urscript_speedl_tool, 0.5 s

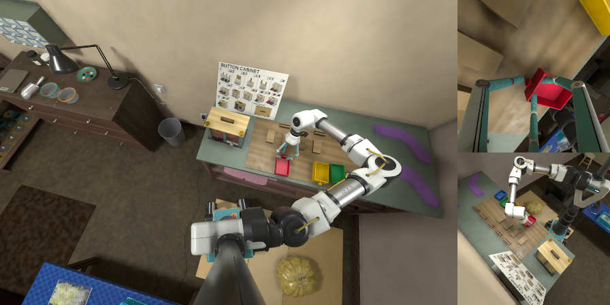R 334 991 347, -6 95 -30, -19 -31 -93, 41, tips 0 -31 199, 21 12 200, -21 12 199. Base. Camera 1031, 0 94 35, 100 0 0

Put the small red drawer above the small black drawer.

speedl(in_tool([0.000, 0.000, 0.000, 0.00, 0.00, 0.00]), a=5)
rq_move(207)
set_thumb([0.000, 0.026, 0.001])
set_index([0.000, 0.000, 0.000])
set_middle([0.000, 0.000, 0.000])
set_base([0.000, 0.000, 0.000])
